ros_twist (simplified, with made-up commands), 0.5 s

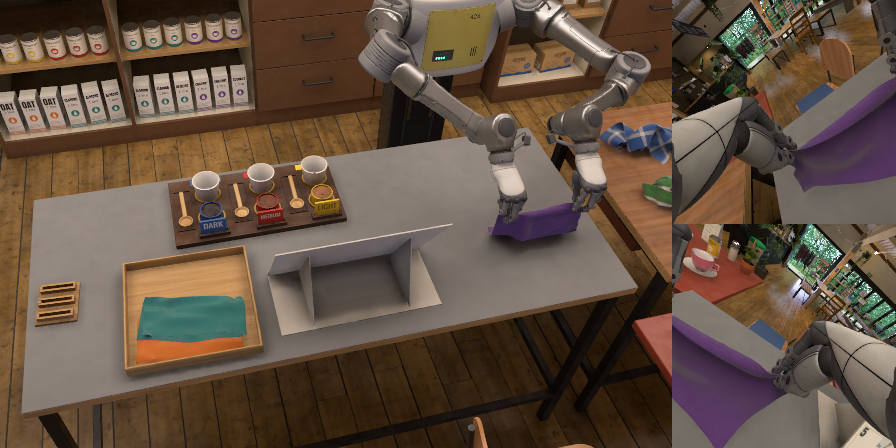R 767 -99 959, 14 -1 -99, 99 -3 14, 0, tips 17 40 134, 26 53 135, 7 53 136, -11 46 60. L 774 106 951, 14 -1 -99, -99 8 -14, 0, tips 17 -40 135, 27 -51 135, 6 -52 135, -11 -46 61. Base. Camera 1786 -899 2231, -64 21 -74, 27 96 3

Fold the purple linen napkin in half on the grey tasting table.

right_twist: {linear: {x: -0.002, y: 0.001, z: 0.024}, angular: {x: 0.01, y: -0.01, z: 0.01}}
right_gripper: {position: 0.000}
right_thumb: {thumb_x: 0.000, thumb_y: 0.000, thumb_z: 0.000}
right_index: {index_x: -0.001, index_y: -0.002, index_z: -0.001}
right_middle: {middle_x: 0.000, middle_y: 0.000, middle_z: 0.000}
right_ring: {ring_x: 0.000, ring_y: 0.000, ring_z: 0.000}
left_twist: {linear: {x: -0.003, y: 0.001, z: 0.022}, angular: {x: 0.00, y: 0.00, z: 0.02}}
left_gripper: {position: 0.000}
left_thumb: {thumb_x: 0.000, thumb_y: 0.000, thumb_z: 0.000}
left_index: {index_x: 0.000, index_y: 0.000, index_z: 0.000}
left_middle: {middle_x: 0.000, middle_y: 0.000, middle_z: 0.000}
left_ring: {ring_x: 0.000, ring_y: 0.000, ring_z: 0.000}
cmd_vel: {linear: {x: 0.000, y: 0.000}, angular: {z: 0.000}}
